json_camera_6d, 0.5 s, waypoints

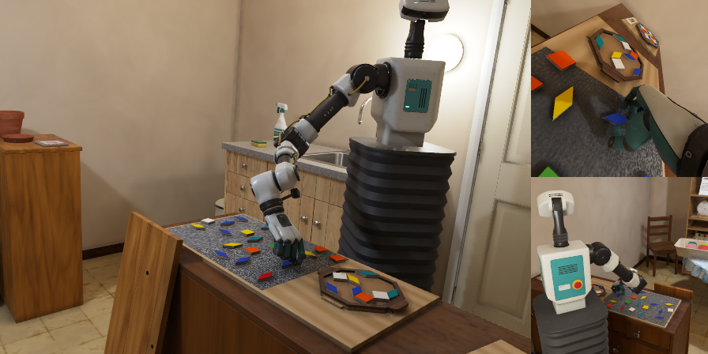R 60 237 1168, -7 97 21, 61 21 -77, 21, tips 17 22 107, 17 72 107, 7 43 74, -10 41 66, -21 39 59. Base. Camera 496, 7 -97 -21
{"arm": {"position": [0.060, 0.237, 1.168], "rotation": [0.792, -0.072, 0.606, 0.606, 0.211, -0.767], "gripper": 0.021, "thumb": [0.017, 0.022, 0.107], "index": [0.017, 0.072, 0.107], "middle": [0.007, 0.043, 0.074], "ring": [-0.010, 0.041, 0.066], "little": [-0.021, 0.039, 0.059]}, "base": [0.000, 0.000, 0.000]}

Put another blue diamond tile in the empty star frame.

{"arm": {"position": [0.059, 0.238, 1.168], "rotation": [0.792, -0.073, 0.606, 0.606, 0.212, -0.766], "gripper": 0.022, "thumb": [0.017, 0.022, 0.107], "index": [0.016, 0.073, 0.107], "middle": [0.007, 0.043, 0.074], "ring": [-0.010, 0.041, 0.066], "little": [-0.021, 0.039, 0.059]}, "base": [0.000, 0.000, 0.000]}
